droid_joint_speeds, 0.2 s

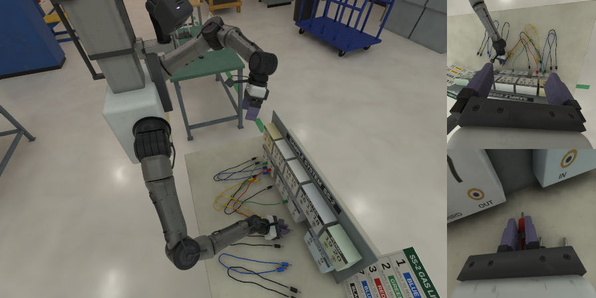R joints -4 45 -23 90 -28 -28 -99, 487 -454 27, 86 -19 -47, -21 -98 0, 15. L joints 117 -2 -97 80 140 -79 64, 401 -165 524, -34 -21 -92, 17 94 -28, 94. Torso joints 511. Base. Camera 175 -768 1033, 13 66 -74, 96 -26 -6

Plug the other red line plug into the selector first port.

[-0.03, 0.20, -0.10, 0.43, 0.22, -0.28, -0.09, 1.00, 0.00, 0.01, 0.00, 0.01, 0.00, 0.00, 0.00, 0.00, 0.000, 0.000, 0.000, 0.00]
